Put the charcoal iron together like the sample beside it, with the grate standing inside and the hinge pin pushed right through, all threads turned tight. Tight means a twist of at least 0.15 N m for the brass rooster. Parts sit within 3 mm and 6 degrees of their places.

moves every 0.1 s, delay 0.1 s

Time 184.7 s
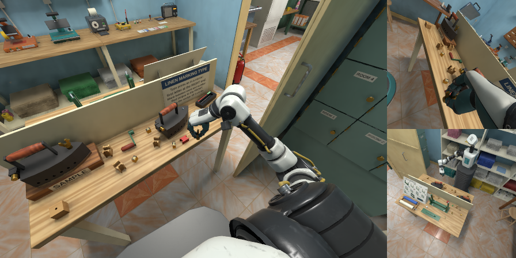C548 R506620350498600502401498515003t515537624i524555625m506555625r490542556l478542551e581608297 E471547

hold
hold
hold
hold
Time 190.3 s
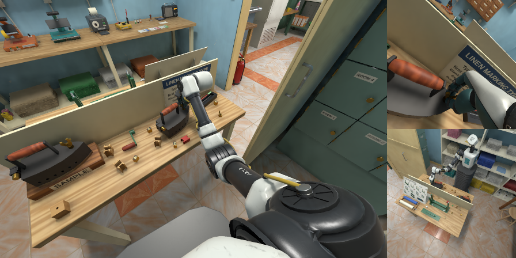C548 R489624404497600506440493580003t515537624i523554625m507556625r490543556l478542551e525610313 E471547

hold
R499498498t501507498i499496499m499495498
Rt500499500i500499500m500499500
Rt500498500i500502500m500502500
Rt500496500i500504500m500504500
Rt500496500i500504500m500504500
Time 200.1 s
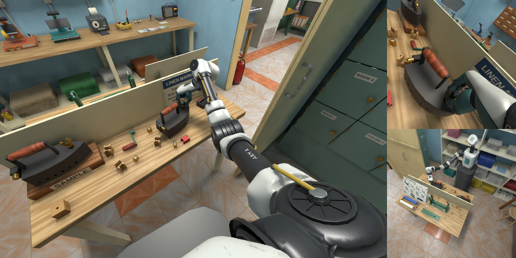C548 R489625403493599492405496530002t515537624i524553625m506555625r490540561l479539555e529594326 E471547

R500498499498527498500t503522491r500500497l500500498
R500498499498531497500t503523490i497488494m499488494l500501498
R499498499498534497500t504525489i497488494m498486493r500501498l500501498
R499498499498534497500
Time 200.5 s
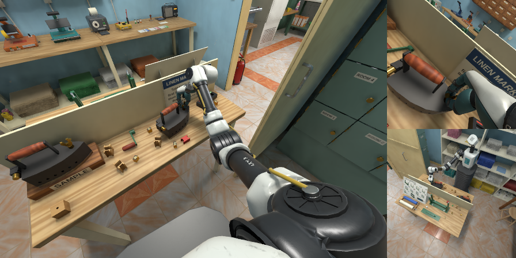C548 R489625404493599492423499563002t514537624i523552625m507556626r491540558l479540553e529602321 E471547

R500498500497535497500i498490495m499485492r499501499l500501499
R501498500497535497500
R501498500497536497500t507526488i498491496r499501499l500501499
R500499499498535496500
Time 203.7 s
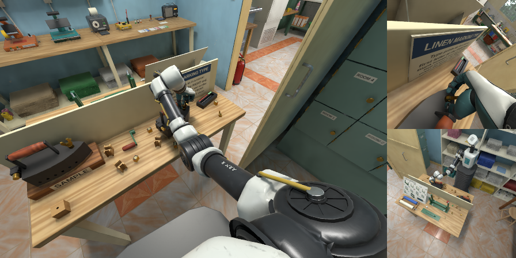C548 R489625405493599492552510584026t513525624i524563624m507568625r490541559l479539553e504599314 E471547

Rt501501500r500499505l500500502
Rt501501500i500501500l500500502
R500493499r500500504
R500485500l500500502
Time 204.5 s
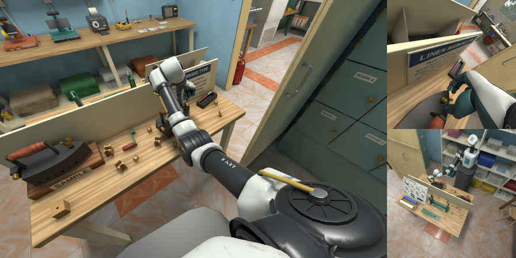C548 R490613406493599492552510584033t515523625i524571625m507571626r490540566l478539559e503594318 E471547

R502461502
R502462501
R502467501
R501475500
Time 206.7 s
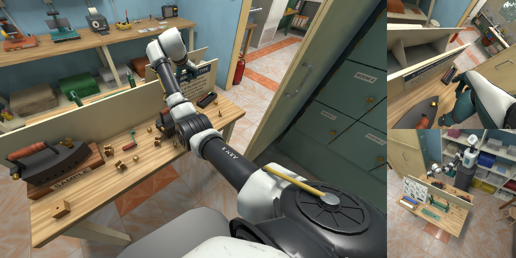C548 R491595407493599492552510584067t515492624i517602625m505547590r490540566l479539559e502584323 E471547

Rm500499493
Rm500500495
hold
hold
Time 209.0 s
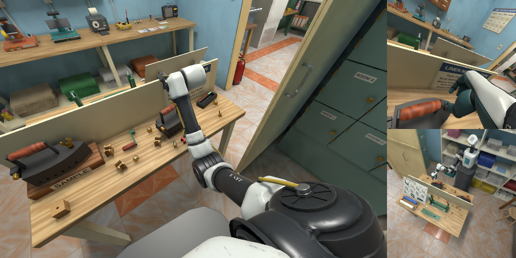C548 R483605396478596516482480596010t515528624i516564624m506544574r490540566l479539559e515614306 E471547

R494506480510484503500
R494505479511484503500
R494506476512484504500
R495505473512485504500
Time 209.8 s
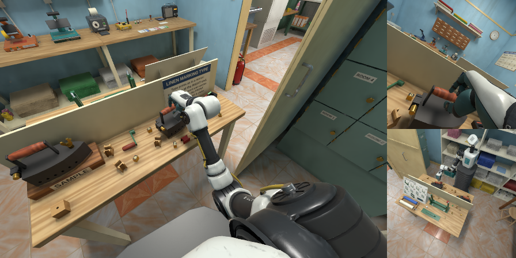C548 R478610378459585533449449570012t515528625i515566625m506544574r490540566l479539559e533629286 E471547

R494522466512485505500
R493528467512486505500
R493531473510489505500
R492530482508493505500
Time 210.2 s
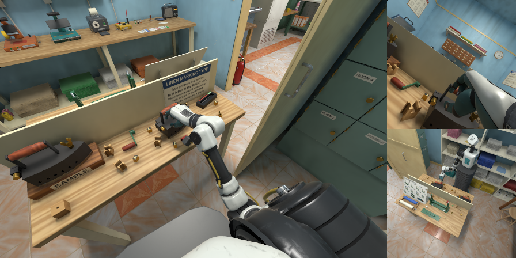C548 R475618365447576537441435549012t515528625i515566625m506544574r490540566l479539559e544633272 E471547

R488520496505496503500
R485508507
R489500508
R495499503
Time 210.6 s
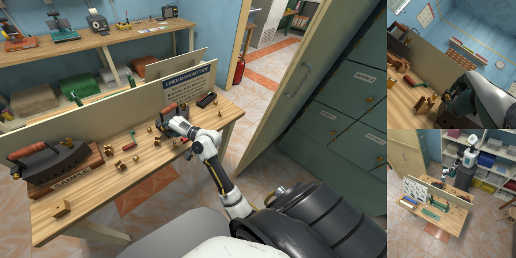C548 R470627363441571539441429539012t515528625i515566625m506544574r490540566l479539559e545634266 E471547

hold
R500498499
hold
R497499502
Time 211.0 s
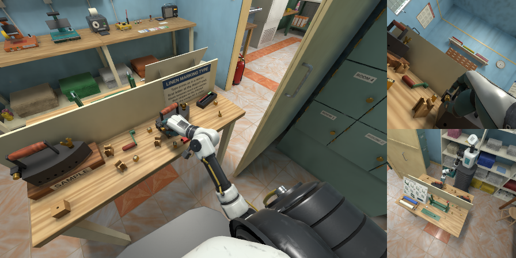C548 R470627363441571539441429539012t515528625i515566625m506544574r490540566l479539559e543634267 E471547

R493499507
R491499508
R493499506
R495499504
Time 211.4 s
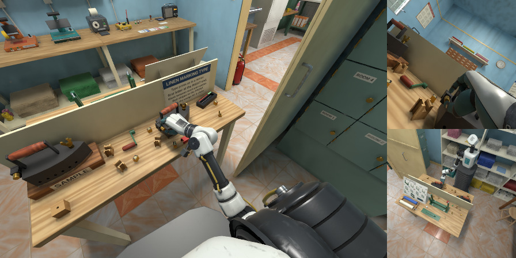C548 R468627366441571539441429539012t515528625i515566625m506544574r490540566l479539559e541633269 E471547

R496498502
R496498502
R497498502
R497499501
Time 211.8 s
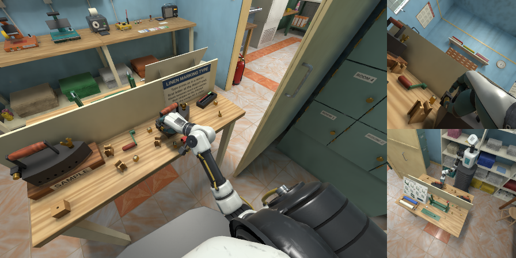C548 R466627367441571539441429539012t515527625i515566625m506544574r490540566l479539559e539633270 E471547

hold
hold
hold
hold
hold
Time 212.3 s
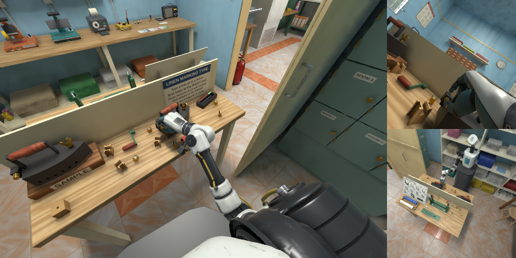C548 R466627368441571539441429539012t515527625i515566625m506544574r490540566l479539559e538633271 E471547

R499499500
hold
hold
Rt500500499
hold
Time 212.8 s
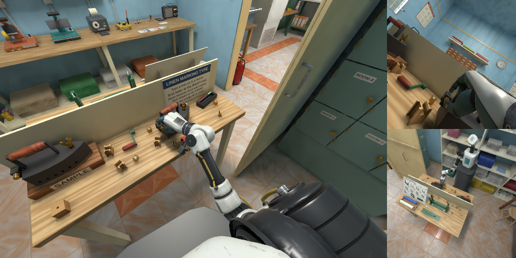C548 R466627368441571539441429539012t515527625i515566625m506544574r490540566l479539559e538633271 E471547

hold
R506497493
R514494486t500498500
R520484486501499501500t500505499i500494498m500500499
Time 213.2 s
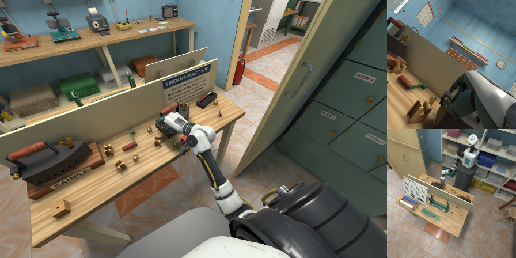C548 R467627366441571539441429539013t515527624i515566625m506544574r490540566l479539559e539633270 E471547

R520472492501498502500t501508499i501491498m500500497r500500498l500500498
R518460501501497502500t500502500i500498500m501500500r499500500l500500501
R515451507501496502500t501510498i502491498m500500499r500500498l500500499
R513446509502496503500t499500500i500501500m500500502r500500501l500500501
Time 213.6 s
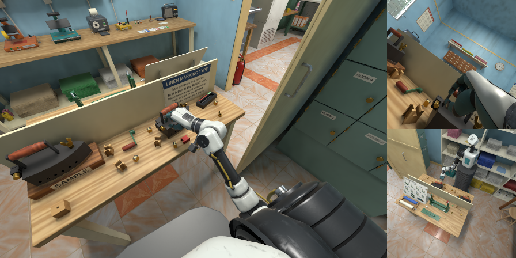C548 R475615365438569538442428536005t516532623i516561624m507544573r490540565l479539559e552631273 E471547

R513444508502496503500t501509498i501492498m500500499r500500498l500500498
R513443506502496503500t499493502i498507502m500500502r500500501l500500501
R512442505502497503500m500500501r500500501
R511443504501497502500
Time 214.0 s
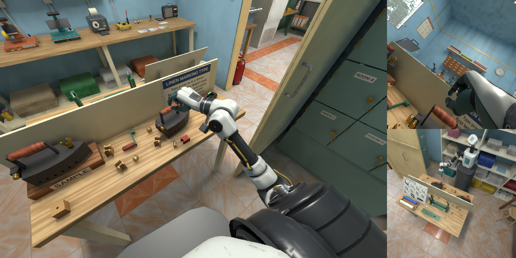C548 R481592368434566536442424531002t516534623i516559624m506544574r490540565l478539559e568621288 E471547

R510443502501497502500
R510445501501497502500
R509448500501498503500
R507458499501499502500
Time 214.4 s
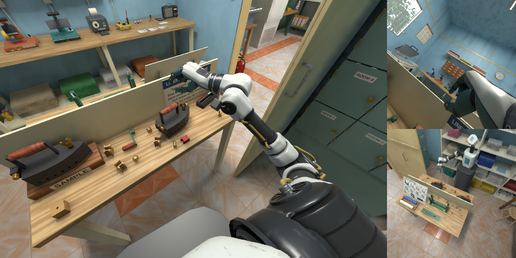C548 R485570369431563534443423528009t515529624i515563625m506544574r490540566l478539559e581605301 E471547

R504468499501499501500
R501482499
hold
hold
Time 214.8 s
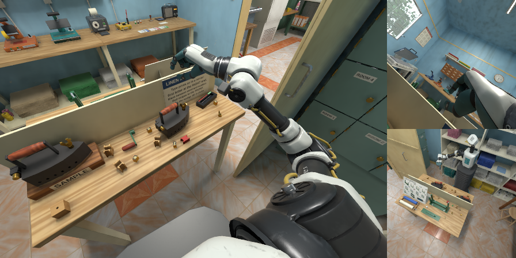C548 R487560369430562534444422527009t515529624i515563625m506544574r490540566l478539560e587594306 E471547

R499499499
hold
hold
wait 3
R497498499
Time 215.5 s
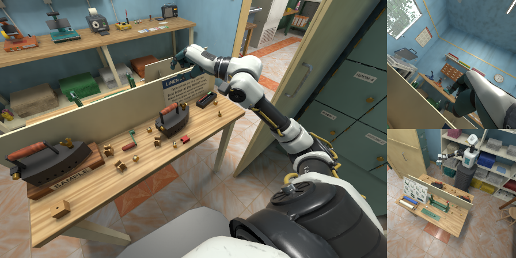C548 R487560369429562534444422527009t515529624i515563625m506544574r490540566l478539560e588594306 E471547

hold
hold
hold
hold
B500503498
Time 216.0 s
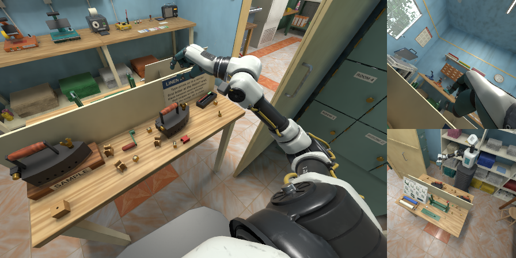C548 R487560369429562534444422527009t515529624i515563625m506544574r490540566l478539560e587594306 E471547

B499509496
B498516493
B497522490
B497528487
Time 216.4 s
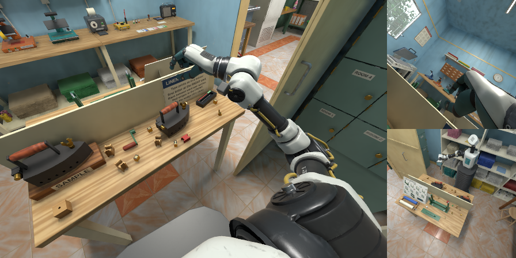C548 R486560368429562534444422527009t515529624i515563625m506544574r490540566l478539560e586595307 E471547

B496533484
B495539481
B495544479
B495548478
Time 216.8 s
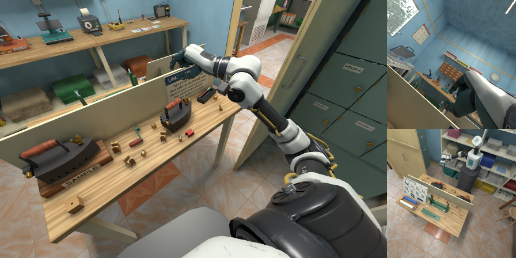C548 R487560368429562534444422527009t515529624i515563625m506544574r490540566l478539560e587595308 E471547

B495553475
B494557473
B494559472
B494562471
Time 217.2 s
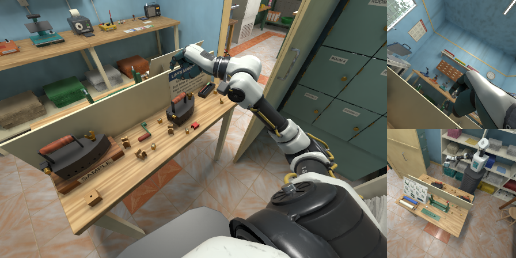C548 R487560368429562534444422527009t515529624i515563625m506544574r490540566l478539560e588595309 E471547

B494565469
B493566469
B493568468
B494567468
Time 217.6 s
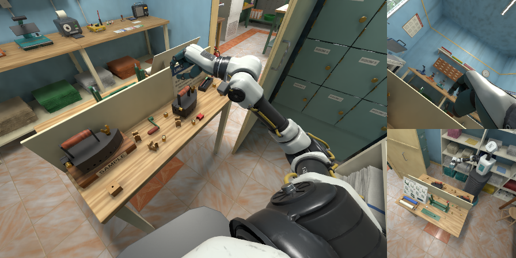C548 R487560368429562534444422527009t515529624i515563625m506544574r490540566l478539560e588595309 E471547

B494566468
B493566469
B493565470
B494562471
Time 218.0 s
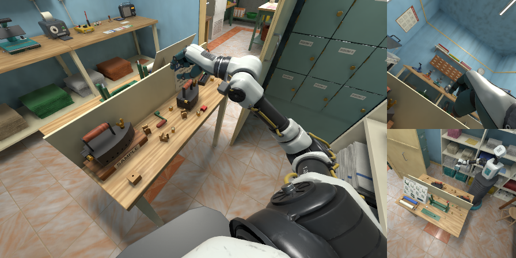C548 R487560369429562534444422527009t515529624i515563625m506544574r490540566l478539560e589594309 E471547

B494559472
B494557473
B495554474
B495548477
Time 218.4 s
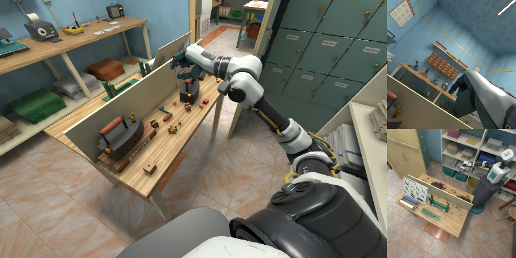C548 R487559369429562534444422527009t515529624i515563625m506544574r490540566l478539560e589594309 E471547

B495544479
B496539482
B496533485
B497528487
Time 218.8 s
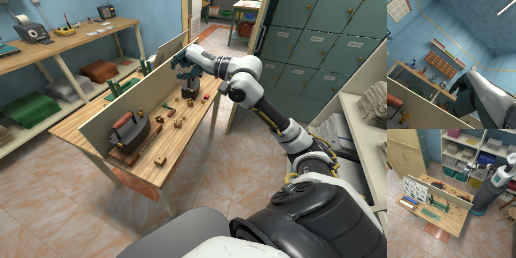C548 R487559369429562534444422527009t515529624i515563625m506544574r490540566l478539560e589594309 E471547

B497521489
B498515492
B499509496
hold
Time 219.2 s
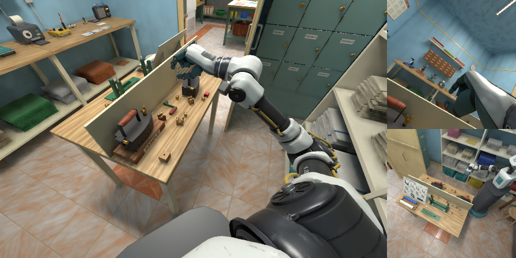C548 R487559369429562534444422527009t515529624i515563625m506544574r490540566l478539560e589594307 E471547

hold
hold
hold
hold
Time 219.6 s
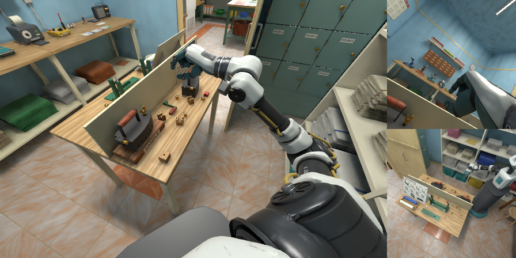C548 R487560369429562534444422527009t515529624i515563625m506544574r490540566l478539560e587594306 E471547

hold
hold
hold
hold
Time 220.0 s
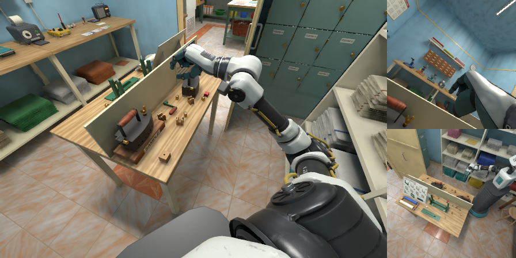C548 R487559369429562534444422527009t515529624i515563625m506544574r490540566l478539560e587594306 E471547

hold
B501503499
B503507498
R496498498 B506511496
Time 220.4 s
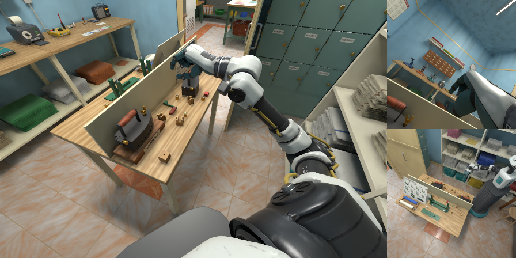C548 R487560369429562534444421527009t515529624i515563625m506544574r490540566l478539560e586594306 E471547

B508515494
B509520493
B511524492
B513527490
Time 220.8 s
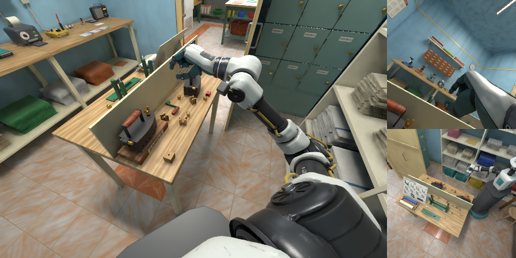C548 R486560368429562534444422527009t515529624i515563625m506544574r490540566l478539560e587595307 E471547

B515531488
B517535487
B519539486
B520542485
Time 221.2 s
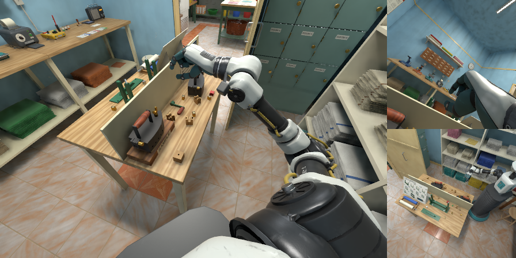C548 R486559368429562534444421527009t515529624i515563625m506544574r490540566l478539560e587595307 E471547

B521544484
B523547483
B525551482
B526554481
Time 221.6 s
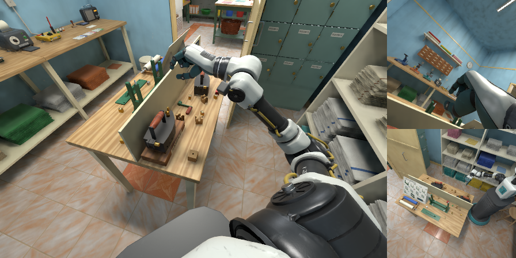C548 R487559368429562534444421527009t515529624i515563625m506544574r490540566l478539560e588595307 E471547

B527556480
B529558478
B529559478
B530562477
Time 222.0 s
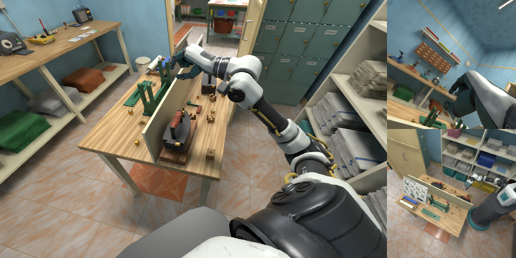C548 R487559368429562534444421527009t515529624i515563625m506544574r490540566l478539560e589595308 E471547

B531564477
B532565477
B533565476
B533566475
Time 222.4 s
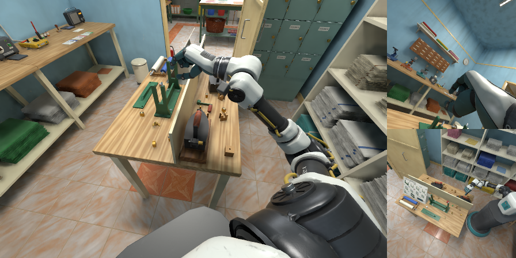C548 R487559368429562534444422527009t515529624i515563625m506544574r490540566l478539560e590595308 E471547

B533567476
B533567476
B533567475
B532566476
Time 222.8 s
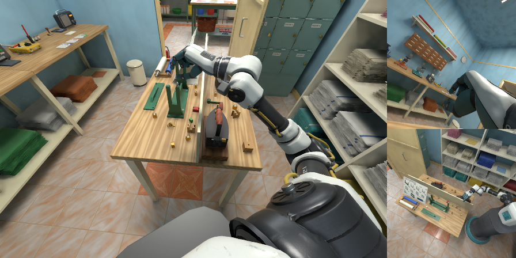C548 R487560369429562534444422527009t515529624i515563625m506544574r490540566l478539560e590595308 E471547

B533566476
B532564476
B532564477
B530562478
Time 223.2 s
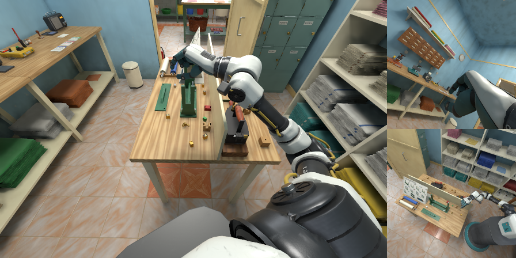C548 R487560369429562534444422527009t515529624i515563625m506544574r490540566l478539560e590594308 E471547

B530561478
B529559478
B528556479
B526554480
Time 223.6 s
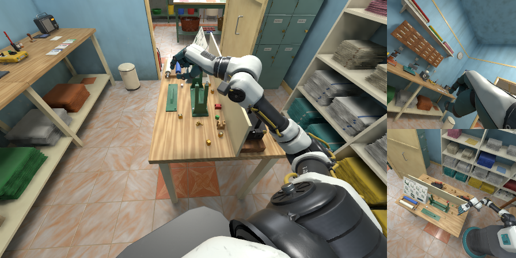C548 R487560369430562534444422527009t515529624i515563625m506544574r490540566l478539560e590594307 E471547

B525553481
B524550482
B523547483
B522544484
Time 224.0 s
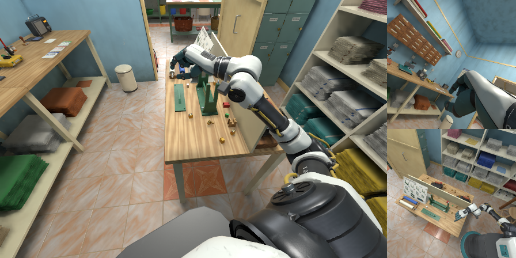C548 R487560369429562534444422527009t515529624i515563625m506544574r490540566l478539560e590594307 E471547

B519540486
B518537487
B516533488
B514529489
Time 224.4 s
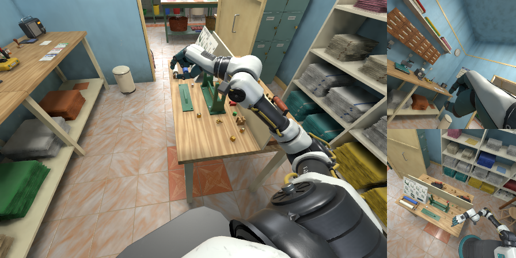C548 R487560369429562534444422527009t515529624i515563625m506544574r490540566l478539560e589594307 E471547

B512525490
B510522492
B508518494
B507514495
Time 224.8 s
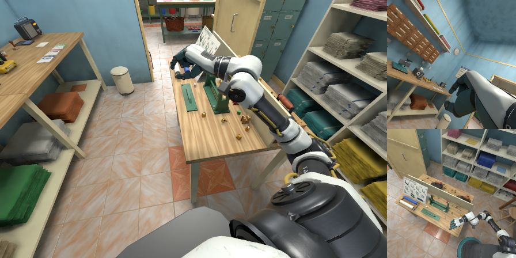C548 R487560369429562534444422527009t515529624i515563625m506544574r490540566l478539560e589594307 E471547

B505509496
B502505498
hold
hold
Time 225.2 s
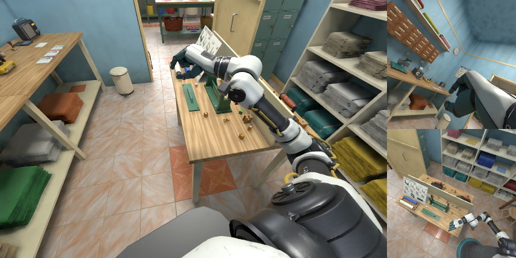C548 R487560369429562534444422527009t515529624i515563625m506544574r490540566l478539560e588594306 E471547

hold
hold
hold
R499503502497501500500
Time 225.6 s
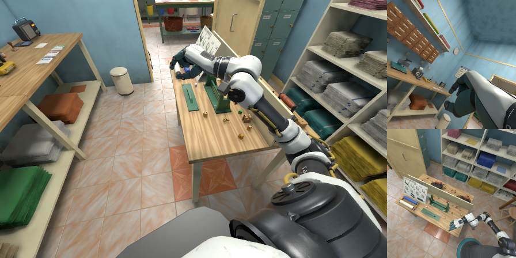C548 R487560368429562534444422527009t515529624i515563625m506544574r490540566l478539560e586595306 E471547

R502508505493503500500
R505513508489505500500
R507517510486507500500
R508520511484508500500
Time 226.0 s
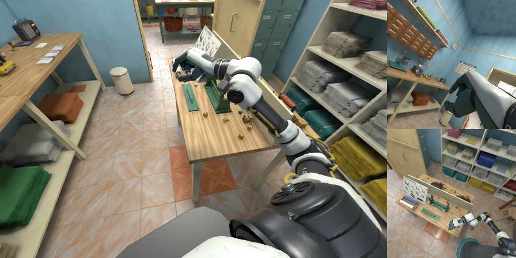C548 R489564371431565530446425538009t515529624i515563625m506544574r490540566l478539560e587595306 E471547

R509521511483509500500
R510521511483510500500
R510521511484511500500
R511521511484511501500
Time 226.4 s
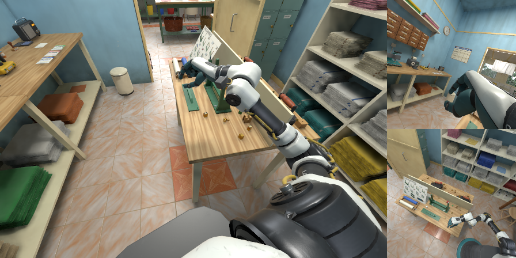C548 R494574376434572522454438564009t515529624i515563625m506544574r490540566l478539560e587598303 E471547

R511522511484511501500
R512522510484511501500
R513521510485512501500
R513521509485513502500
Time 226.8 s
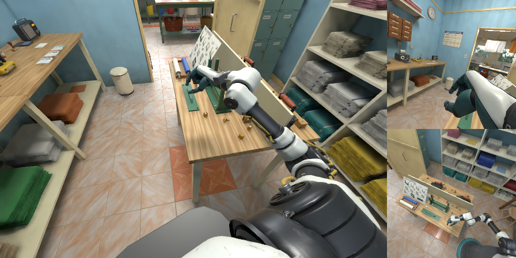C548 R498583380435575517465452580009t515529624i515563625m506544574r490540566l478539560e587599302 E471547

R513521509485513502500
R514521508486513502500
R515521507487514502500
R515521507487514502500
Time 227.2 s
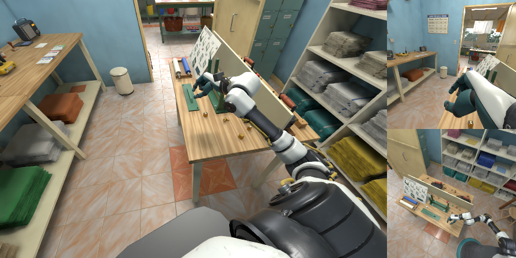C548 R504592384436575513483469594009t515529624i515563625m506544574r490540566l478539560e587601300 E471547

R515520507487514502500
R516520507488515502500
R517521506488516502500
R517520505489516503500
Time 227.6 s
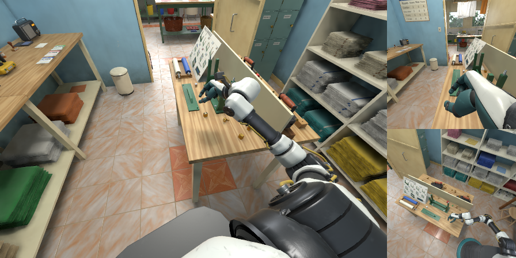C548 R511601387436575513504486599009t515529624i515563625m506544574r490540566l478539560e587602298 E471547

R517520504489516503500
R518520504490516502500
R519520504490517502500
R520520503490517502500
